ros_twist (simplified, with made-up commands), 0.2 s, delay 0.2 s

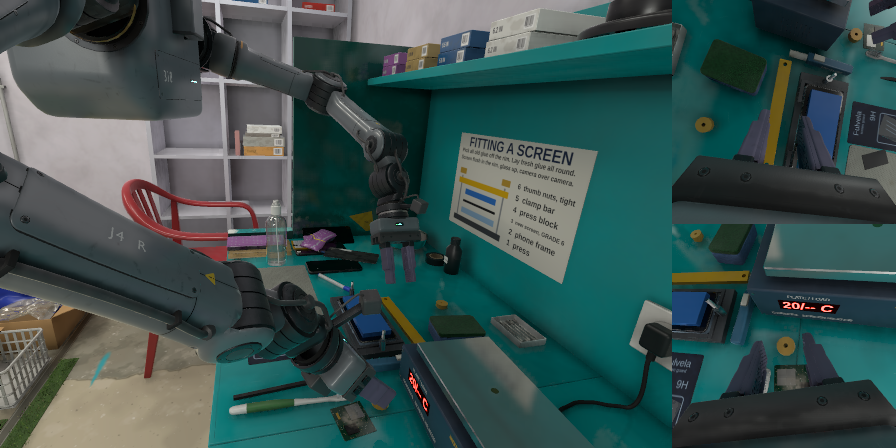R 419 -286 800, 63 30 -72, 42 -91 0, 46. L 512 -47 853, 9 -49 -87, -97 -22 2, 35. Base. Camera 318 -706 1185, 8 95 -31, 100 -7 4

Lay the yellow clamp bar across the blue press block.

right_twist: {linear: {x: 0.000, y: 0.000, z: 0.000}, angular: {x: 0.00, y: 0.00, z: 0.00}}
right_gripper: {position: 0.046}
left_twist: {linear: {x: 0.009, y: -0.025, z: -0.087}, angular: {x: 0.01, y: -0.02, z: 0.00}}
left_gripper: {position: 0.035}
cmd_vel: {linear: {x: 0.000, y: 0.000}, angular: {z: 0.00}}
